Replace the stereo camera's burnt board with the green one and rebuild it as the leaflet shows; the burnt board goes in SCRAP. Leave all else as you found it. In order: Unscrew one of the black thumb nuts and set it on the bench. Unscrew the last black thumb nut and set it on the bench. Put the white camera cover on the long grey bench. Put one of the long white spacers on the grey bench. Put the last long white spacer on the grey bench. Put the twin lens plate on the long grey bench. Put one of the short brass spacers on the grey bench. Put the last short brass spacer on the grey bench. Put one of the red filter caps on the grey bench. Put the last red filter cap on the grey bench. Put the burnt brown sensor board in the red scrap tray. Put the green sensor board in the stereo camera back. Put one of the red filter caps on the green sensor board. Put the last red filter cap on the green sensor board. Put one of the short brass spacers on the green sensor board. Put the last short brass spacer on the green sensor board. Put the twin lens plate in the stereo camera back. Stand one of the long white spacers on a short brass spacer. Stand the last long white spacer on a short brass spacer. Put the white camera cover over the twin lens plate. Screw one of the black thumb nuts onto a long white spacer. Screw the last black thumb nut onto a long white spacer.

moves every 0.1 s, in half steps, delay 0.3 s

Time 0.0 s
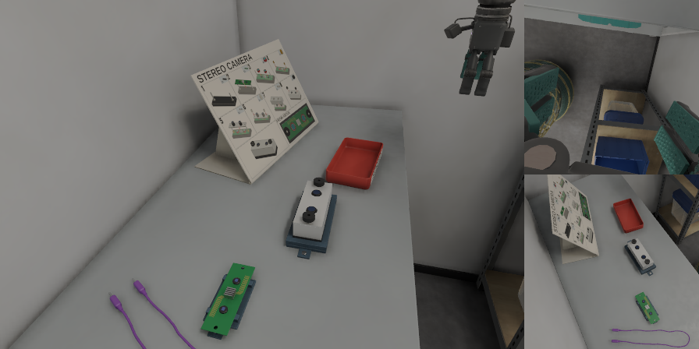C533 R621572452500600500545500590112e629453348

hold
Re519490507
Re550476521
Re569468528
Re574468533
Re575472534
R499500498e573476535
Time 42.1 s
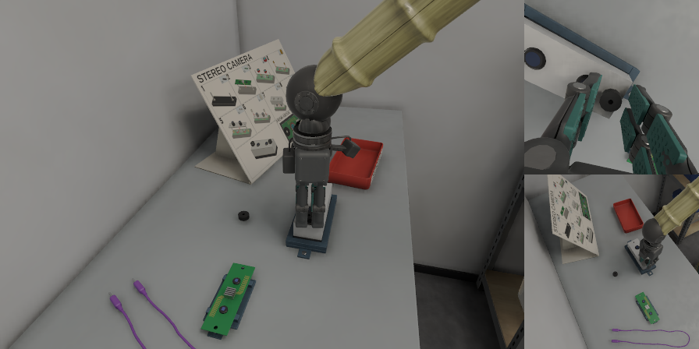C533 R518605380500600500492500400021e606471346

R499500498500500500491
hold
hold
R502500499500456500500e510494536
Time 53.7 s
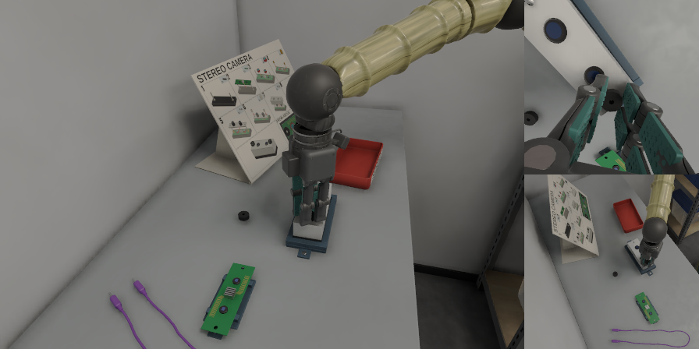C533 R518604380499600500539500408020e623523437

R500500500500544500515e498496497
R500500500500588500500
R502500499500602500500
R501498497500604500500e499472487
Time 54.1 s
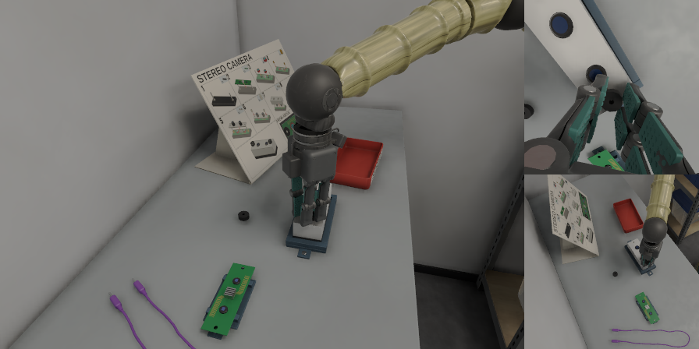C533 R518604380500600500528500404022e622523437

R499498498500604500500
R500500500498604501500e501472486
R500498500498604501500
R502498499500604500500e499470482
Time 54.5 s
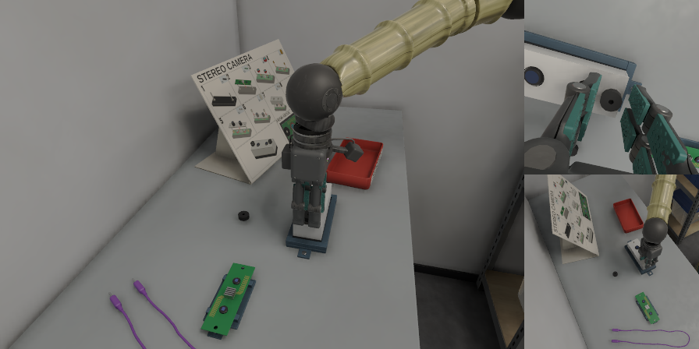C533 R518604380500600500451500413035e622516434

R499498498500604500500
R499500498500604500500e496468479
R500498500500602500500
R502500499500602500500e499466475
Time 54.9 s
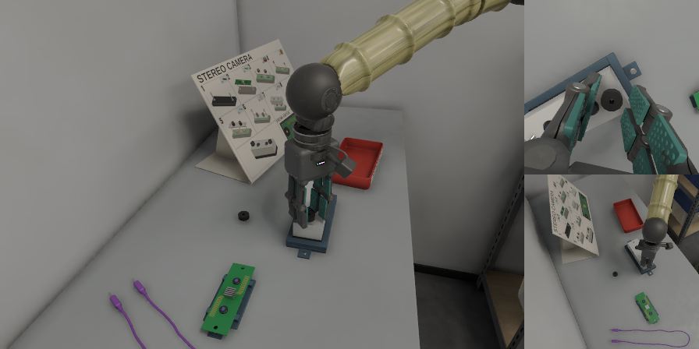C533 R518604380500600500403500474035e622509430

R499498498500604500500
R500500500500604500500e497462469
R500498500500604500500
R500500500498604501500e495460465
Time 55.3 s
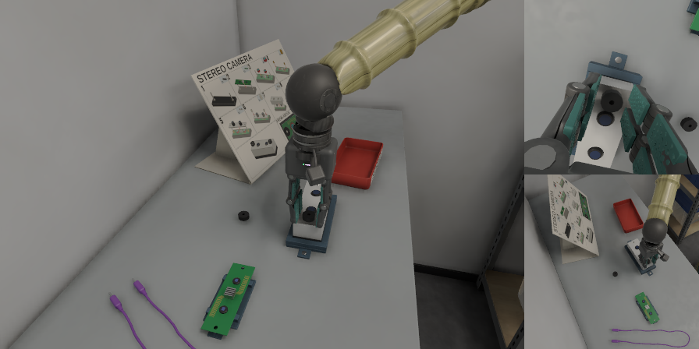C533 R518604380500600500414500550035e622502424

R499498498500602500500
R502498499500602500500e495460456
R501500497500604500500
R500500500500604500500e492462451
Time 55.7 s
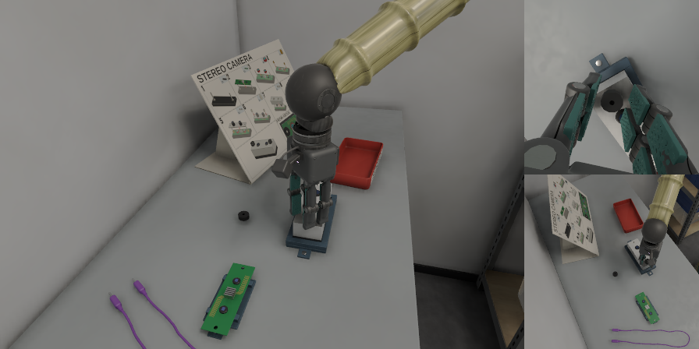C533 R518604380500600500475500597035e620492416

R500498500500604500500
R500498500500604500500e491462442
R500498500500602500500
R499500498500602500500
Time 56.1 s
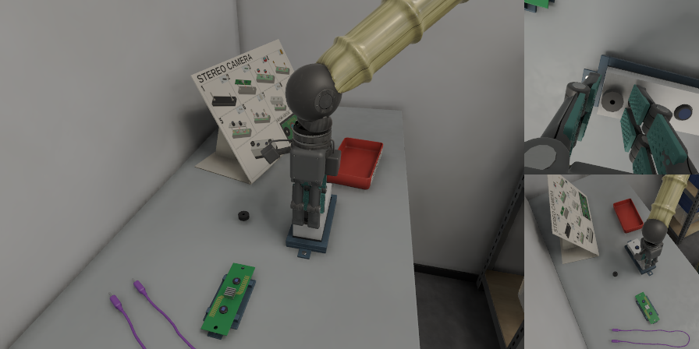C533 R518604380500600500552500586035e619484405

R501500497500604500500e487468433
R502498499500604500500
R501498502500602500500
R500498500500602500500e484478428
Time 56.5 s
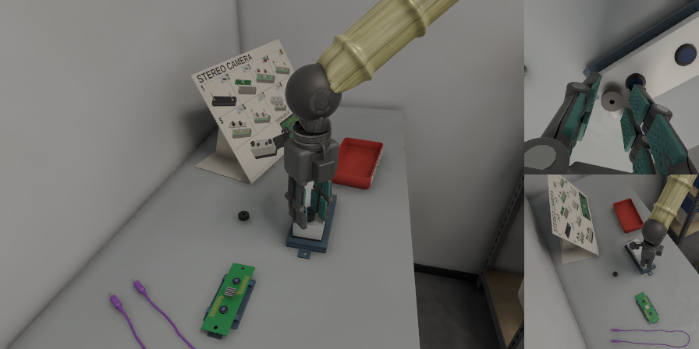C533 R518604380500600500597500523035e616476390

R499500498500602500500
R500500500500604500500
R500500500500604500500e481490423
R501500497500602500500
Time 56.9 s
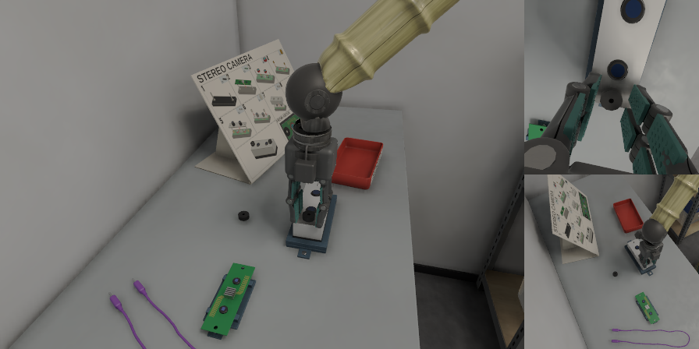C533 R518604380500600500585500447035e613471374

R500500500500602500500
R500500500500596500482e481502427
R499500498500562500500
R500500500500520500500
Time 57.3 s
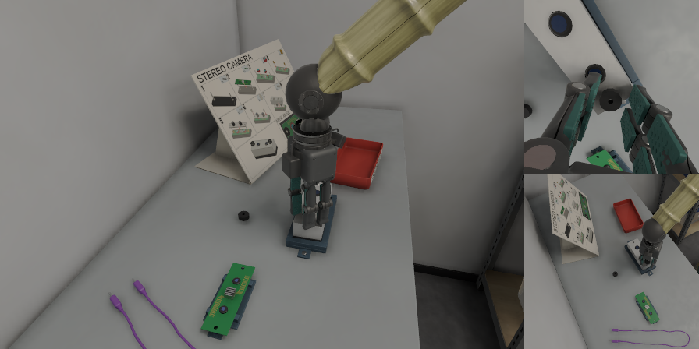C533 R518604380500600500522500402035e608470356

R502500499500464500500
R502500499502416499500e516498565
R502500499500396500494
R500500500500394500500
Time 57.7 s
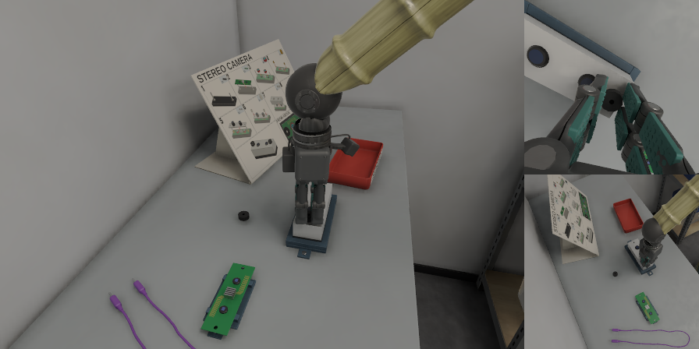C533 R518604380500600500506500400021e608470353

R499500498500396500500e519508585
R499500498500396500500
R500500500497396499500
R502500499497396499500e520524586
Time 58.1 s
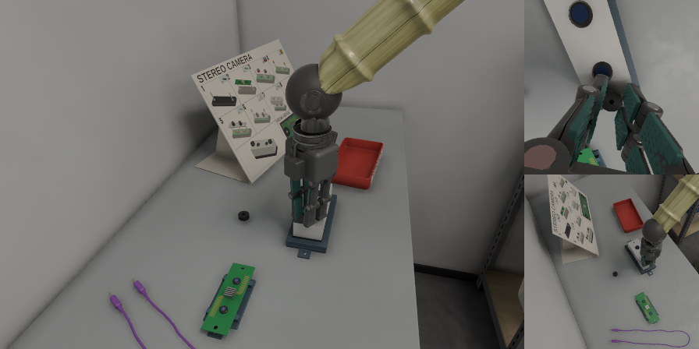C533 R518604380500600501575501434020e612470370

R499500498500396500500
R499500498500396500500e515532580
R499502498500396500500
R500502500497396499500
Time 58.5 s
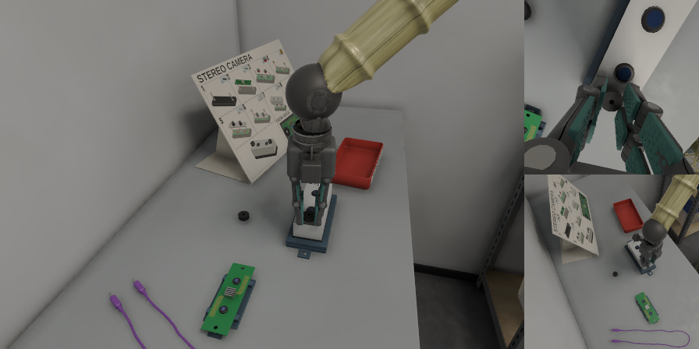C533 R518604380500600501600500507020e615475386

R502502499499396498500e512540570
R499502498500396500500
R499502498500396500500e510542562
R499502498500396500500
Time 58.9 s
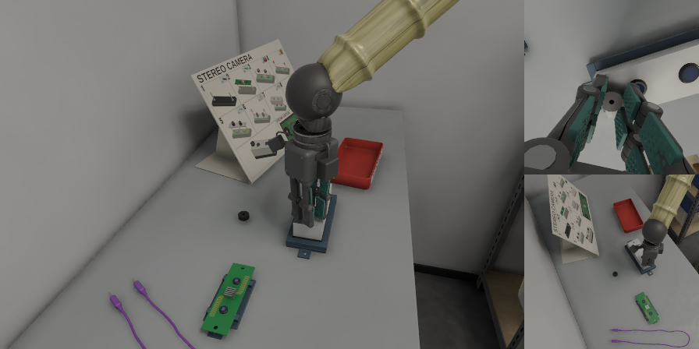C533 R518604380500600500564500577020e618482402

R500502500500396500500
R502502499500396500500e508546549
R501502497500396500500
R500502500499396498500e504544542
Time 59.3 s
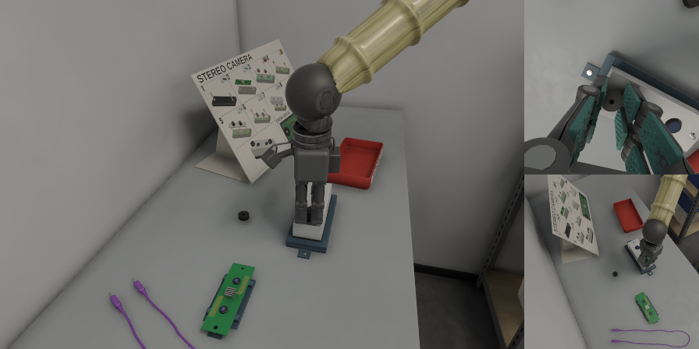C533 R518604380500600501490499600020e620491414

R500502500499396498500
R501502497500396500500e503542536
R501502497500396500500
R500500500499396498500e503540528
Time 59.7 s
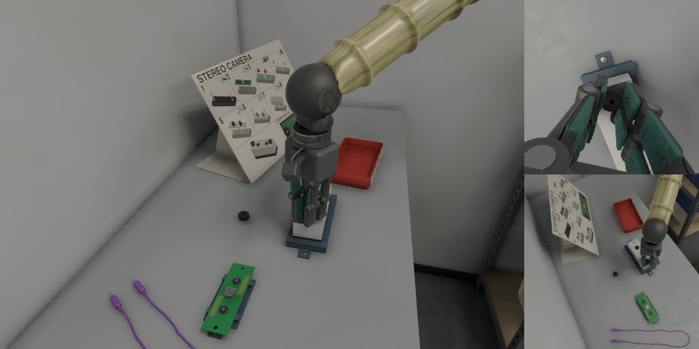C533 R518604380500600500422500563020e621500423

R500500500499396498500
R500502500500396500500e502536522
R501502497500396500500e502536522
R501500497500396500500
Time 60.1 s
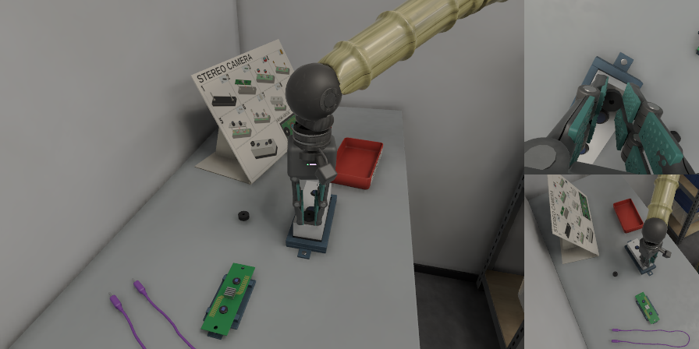C533 R518604380500600500401500488020e622509429

R499500498502396499500e499532517
R499500498502396499500
R500500500502396499500e499530514
R500500500500396500500
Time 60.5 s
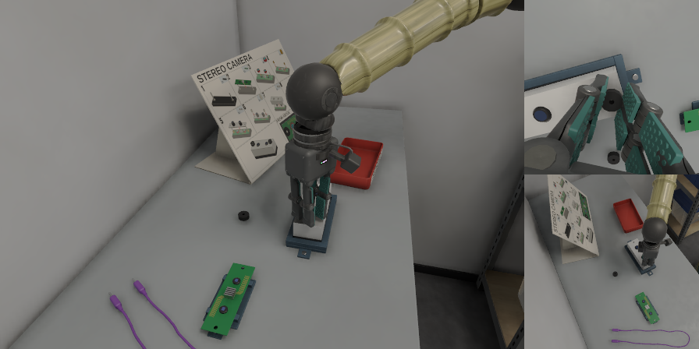C533 R518604380500600500439500421020e623516434

R500500500500396500500e501528513
R500500500500402500500
R502500499500438500500
hold
